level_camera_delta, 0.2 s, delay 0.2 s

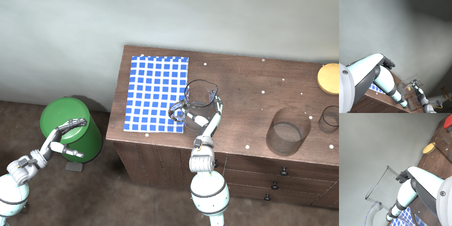R 19 1433 636, -50 7 87, 87 10 49, 96, tips 8 -10 123, 21 107 124, 3 105 125, -13 109 121. L -360 1401 502, 100 5 4, 4 -4 -100, 96, tips 15 12 123, 21 -106 124, 4 -106 125, -13 -107 122. Camera 2473, -5 92 38, 100 5 0

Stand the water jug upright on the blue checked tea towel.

R423515556502496496490t506539504i499475505m501483500r501495501 L499499499500500500500
